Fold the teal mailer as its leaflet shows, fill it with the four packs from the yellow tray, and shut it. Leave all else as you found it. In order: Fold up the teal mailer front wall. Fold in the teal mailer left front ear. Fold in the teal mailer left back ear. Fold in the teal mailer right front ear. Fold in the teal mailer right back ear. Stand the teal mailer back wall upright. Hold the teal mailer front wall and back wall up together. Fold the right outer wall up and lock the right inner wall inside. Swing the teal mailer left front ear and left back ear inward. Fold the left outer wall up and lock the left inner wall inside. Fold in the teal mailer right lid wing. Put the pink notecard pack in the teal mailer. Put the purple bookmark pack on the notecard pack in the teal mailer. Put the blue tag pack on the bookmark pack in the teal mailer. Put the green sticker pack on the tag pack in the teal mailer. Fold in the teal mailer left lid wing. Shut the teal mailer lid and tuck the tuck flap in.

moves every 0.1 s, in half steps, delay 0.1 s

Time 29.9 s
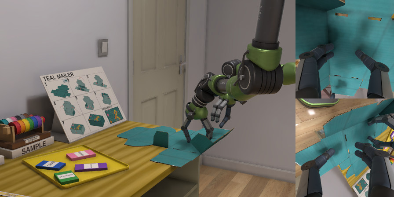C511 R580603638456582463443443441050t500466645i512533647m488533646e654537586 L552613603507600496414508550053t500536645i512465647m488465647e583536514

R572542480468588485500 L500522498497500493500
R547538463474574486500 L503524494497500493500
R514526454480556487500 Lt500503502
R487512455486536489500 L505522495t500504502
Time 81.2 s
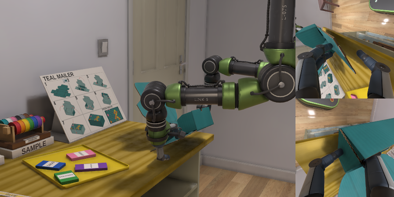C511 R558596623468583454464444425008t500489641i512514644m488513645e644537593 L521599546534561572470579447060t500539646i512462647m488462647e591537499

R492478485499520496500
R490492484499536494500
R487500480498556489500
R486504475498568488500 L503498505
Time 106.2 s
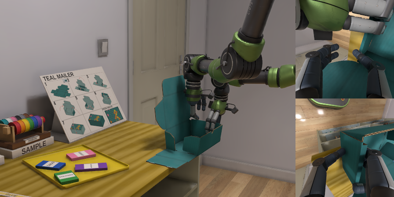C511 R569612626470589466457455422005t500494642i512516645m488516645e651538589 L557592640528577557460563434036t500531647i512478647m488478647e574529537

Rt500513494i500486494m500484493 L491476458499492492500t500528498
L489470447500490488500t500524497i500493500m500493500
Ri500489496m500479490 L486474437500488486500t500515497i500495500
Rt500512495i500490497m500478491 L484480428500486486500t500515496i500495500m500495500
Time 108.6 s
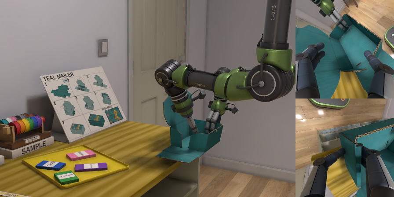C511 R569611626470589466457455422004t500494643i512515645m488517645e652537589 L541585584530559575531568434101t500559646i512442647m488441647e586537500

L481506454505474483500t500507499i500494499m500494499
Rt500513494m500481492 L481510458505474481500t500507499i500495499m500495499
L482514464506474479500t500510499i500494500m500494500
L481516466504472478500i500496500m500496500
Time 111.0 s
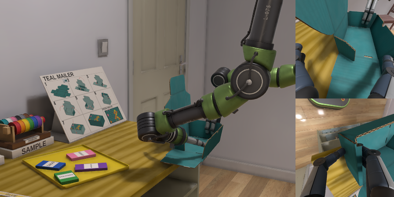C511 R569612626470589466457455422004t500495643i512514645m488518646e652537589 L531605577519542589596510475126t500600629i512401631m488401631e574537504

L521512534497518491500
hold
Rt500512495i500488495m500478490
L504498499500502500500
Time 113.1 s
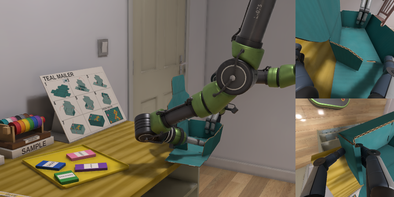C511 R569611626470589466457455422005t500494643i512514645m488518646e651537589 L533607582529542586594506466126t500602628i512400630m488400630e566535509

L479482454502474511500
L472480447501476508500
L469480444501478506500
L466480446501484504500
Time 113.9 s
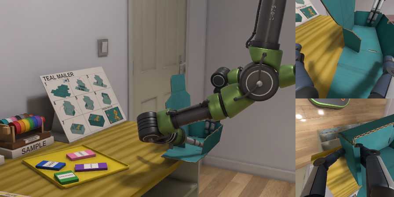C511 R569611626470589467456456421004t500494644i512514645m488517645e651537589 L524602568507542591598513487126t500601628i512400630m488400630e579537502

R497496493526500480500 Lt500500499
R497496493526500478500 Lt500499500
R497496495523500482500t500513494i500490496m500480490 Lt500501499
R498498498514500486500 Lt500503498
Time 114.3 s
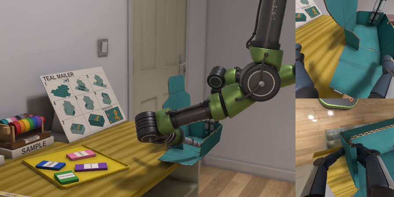C511 R569611626480595478453471417004t500494644i512514645m488516645e650537589 L522601565505542591598514489126t500598630i512400630m488400630e579537501

R500498498507500493500
hold
hold
hold
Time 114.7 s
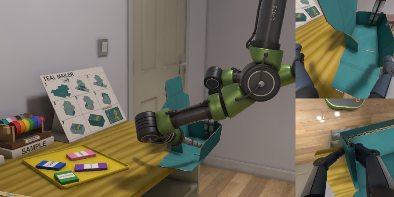C511 R568611625485598485452480415004t500493644i512513645m488515644e648537590 L522601565505542591598514489126t500600629i512400630m488400630e579537501

hold
L498504488499490504500
L496510475497482506500
L501516460494484499500
L508520451493488491500
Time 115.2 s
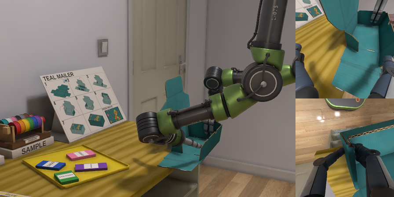C511 R568611625486598485452480415004t500493644i512513645m488515644e648537590 L522602563501543590599515492126t500601629i512400630m488400630e581537501

L529522448494488489500
L548522455493486493500
Rt500514493m500482492 L554522483495488495500
L548522514496492497500
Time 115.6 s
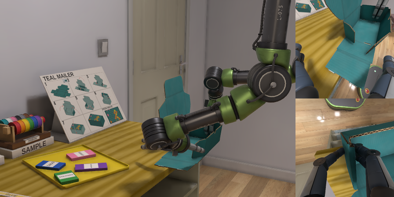C511 R568611625486598485452480415004t500493644i512514645m488515644e648537590 L525605556496546589599510499126t500601628i512400630m488400630e586537500

L530522541497500493500
L511520553499508492500
L484512550500512488500
L461502542502514486500
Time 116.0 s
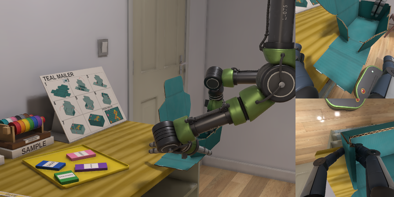C511 R569611625485598485452480415004t500493644i512514645m488515644e648537590 L531609560496548588600507501126t500601628i512400630m488400630e589537499

L449494540502512488500
L448490542501510492500
L457490550
L468492558
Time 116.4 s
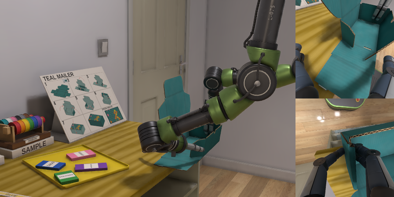C511 R568611626486598485451480415004t500493644i512514645m488515644e648537590 L524609567505547588600501494126t500601628i512400630m488400630e575537502

L482494560
L493494554
L501496516
L510498475
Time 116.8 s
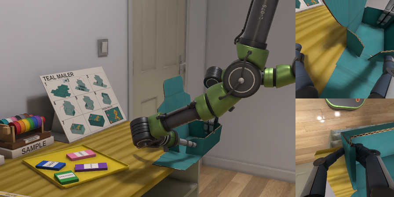C511 R568611625486598485451480415004t500493644i512514645m488515644e648537590 L519608576506547588600500493126t500601628i512400630m488400630e568536506

L531498450502504500500
L552496444504508501500
L564494454506512501500
Rt500515492m500483492 L564494468506512501500
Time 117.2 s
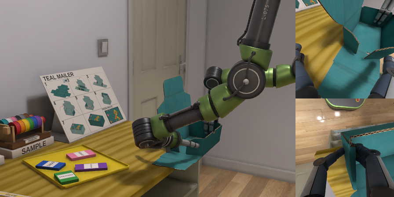C511 R568611625486598485451480415004t500493644i512514645m488515644e648537590 L523608571508546588600500491126t500601628i512400630m488400630e572536504

L548494482
hold
hold
hold
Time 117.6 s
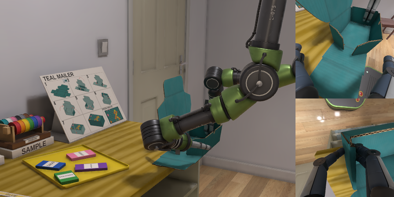C511 R569611625486598485451480415004t500493644i512514645m488515644e648537590 L531607567512544589599501486126t500601628i512400630m488400630e579537502

hold
L511500520500510500500
L517500543502522500500
L525502569502534498500
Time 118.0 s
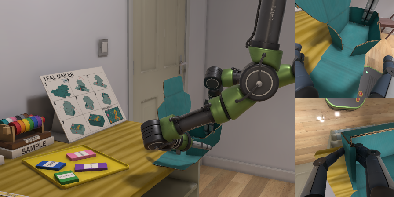C511 R568611625486598485452480415004t500493644i512514645m488515644e648537590 L532607568514544589599501484126t500601628i512400630m488400630e579537502

L529504580502538498500
L532508576502536498500
L530512564502530498500t500495503i500505503m500505503
L522508540500520500500
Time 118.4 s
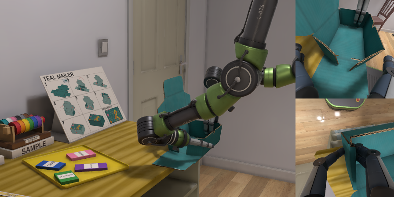C511 R568611626486598485451480415004t500493644i512514645m488515644e648537590 L537608580532542585594501465126t500601629i512401630m488400630e568536508

L513504520500512500500t500494504i500506503m500505503
L505500505500506500500t500495503i500505503m500505503
L500498498i500502501m500502501
L499496496t500488507i500508505m500509505
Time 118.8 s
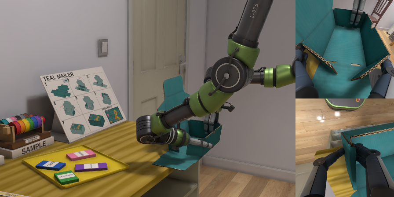C511 R569611625486598485452480415004t500493644i512514645m488515644e648537590 L539609584538542582591500458126t500593633i512407634m488407634e563534512

Ri500489496m500484493 L499496494t500496504i500505504m500504503
L499496494t500498502i500505504m500505504
L499496494t500506496i500504503m500504503
L499496494i500506504m500506504
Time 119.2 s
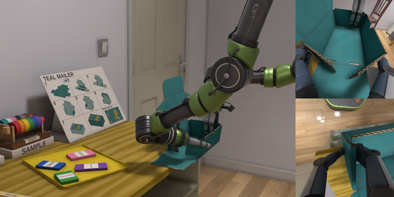C511 R569611626486598485451480415004t500494644i512514645m488515644e648537590 L538609583538542582591500458126t500588637i512413638m488412638e563534512

L501496494i500506504m500506504
L501496494i500505503m500505503
L501496494502498502500i500499499m500505503
Lm500505503
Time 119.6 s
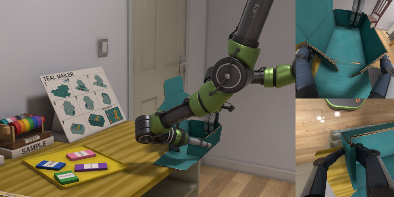C511 R569611626486598485452480415004t500493644i512514645m488515644e648537590 L538608582538542582591500458126t500593634i512418642m488419642e563534512

L501496496i500498499m500504503
Lt500494504i500506503m500504501
L500498498t500485508i500515506m500511503
Lt500494505i500505503m500501501
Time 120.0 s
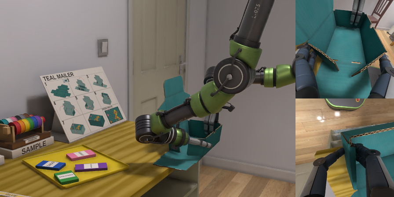C511 R569611625486598485452480415004t500493644i512514645m488515644e648537590 L538608582537542583591501459126t500590636i512419642m488424645e564534511

Lt500500501i500500501m500507502
Lt500489505i500509504m500517505
Lt500476509i500521506m500527506
Lt500471510i500523506m500528506
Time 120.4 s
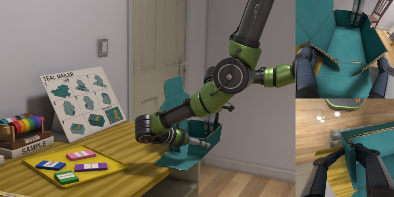C511 R569611626486598485452480415004t500493644i512514645m488515644e648537590 L538608582537542583591501459126t500587638i512422644m488428646e564534511

Lt500469511i500524507m500531504
Rt500508496i500495498m500492497 Lt500472509m500530503
R501500496t500501500i500501500m500500501 Lt500469511i500519503m500532499
Rt500499500i500502500m500502500 Lt500477510i500513502m500526500
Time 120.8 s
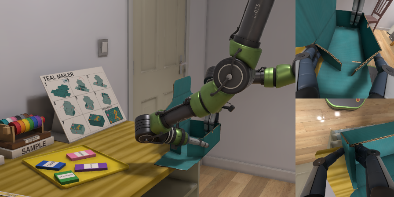C511 R569611626486598485452480415005t500492644i512514645m488515644e648537590 L538607581537542583591502458126t500580641i512433648m488433648e564534511

R501500496t500499500 Lt500484508i500506501m500520501
Lt500485506i500503500m500518501
Lt500488505i500501500m500516501
Rt500501499 Lt500490505i500501500m500515502
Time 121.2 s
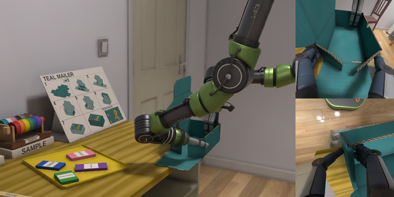C511 R568611625485598485452479415010t500490645i512516645m488517645e648537590 L538608581538542583591501458126t500582642i512433647m488434646e563534511

Lt500492504i500499500m500514502
Rt500502499 Lm500513502
Lt500492504i500502501m500511502
Li500502501
Li500501500m500510501
R500500498t500503500 Lt500492504i500501500
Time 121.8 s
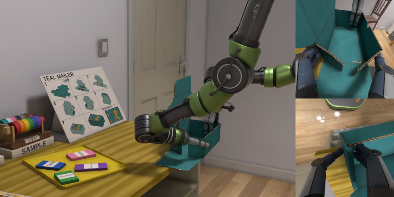C511 R568611625485598485452479415010t500490644i512516645m488518645e648537590 L538608582538542583591501458126t500584641i512433647m488435645e563534511

Rt500503499m500499499 Lm500509501
Rt500504499
Rm500498500 Lt500492504
Rt500501499i500503500m500501500
R500502498t500500499m500502500
Rt500498499i500504500m500503500
R502504498t500489500i500505501m500507501
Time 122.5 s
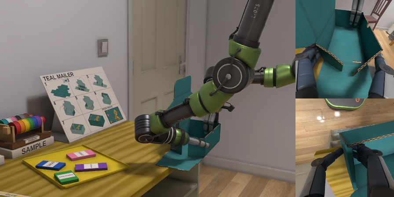C511 R568611625485598485452479415013t500489644i512518645m488520645e648537590 L538608582538542583591501458126t500584641i512433647m488435645e563534511

R502504498t500487501i500505501m500509502
Rt500489501i500504501m500509502
R502502500t500496501i500503500m500503501 Lt500493504
Ri500502500m500498500
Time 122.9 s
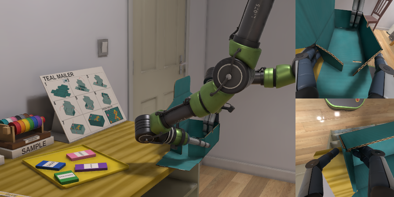C511 R568612625485598485452479415033t500477645i512524646m488529647e648537590 L538608582537542583591501458126t500583641i512433647m488435645e564534511

Rm500494500
Rm500494500
Rm500494500
Ri500497500m500494499
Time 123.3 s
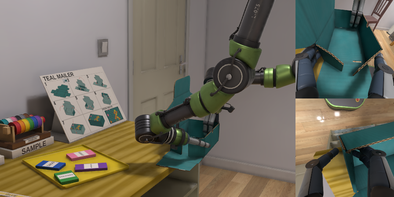C511 R568612625485598485452479415032t500477645i512526646m488525647e648537590 L538608582537542583591501459126t500584641i512433647m488435645e564534511

Ri500496500
Rm500495499
hold
hold
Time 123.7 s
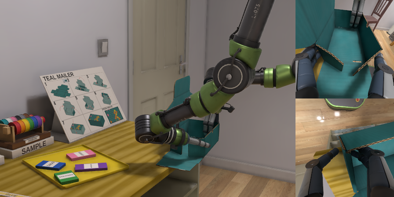C511 R568612625485598485452479415029t500477645i512522646m488522647e648537590 L538608582537542583591501459126t500584641i512433647m488435645e564534511

hold
hold
R498496500493494505500 Lt500496502i500500501m500504501
R496496501487490508500t500503500i500497500m500498500 Lt500501500i500500501m500501500
R491494503480484511500i500498499m500497499 Lt500502499i500499500m500499500
